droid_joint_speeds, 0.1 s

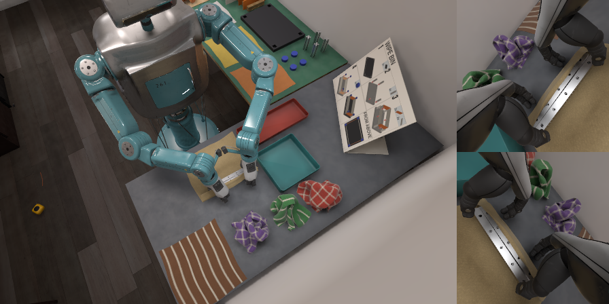R joints 67 4 -50 64 34 -87 30, 592 -50 791, -35 -8 -93, 92 19 -36, 60, tips 15 9 124, 21 84 125, 4 84 125. L joints 90 18 -96 68 73 -65 42, 593 90 791, -35 8 -93, -91 20 36, 60, tips 15 -9 124, 21 -84 125, 4 -84 125. Torso joints 235. Base. Camera 912 -132 1781, -40 19 -90, 51 86 -5

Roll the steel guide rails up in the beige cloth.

[-0.10, 0.09, -0.01, 0.31, -0.01, -0.13, 0.12, 0.38, 0.000, 0.000, 0.000, 0.000, 0.000, 0.000, 0.000, 0.000, 0.000, 0.00, 0.09, -0.02, 0.26, -0.08, -0.04, 0.19, 0.37, 0.000, 0.000, 0.000, 0.000, 0.000, 0.000, 0.000, 0.000, 0.000, 0.000, 0.000, 0.000, 0.00]
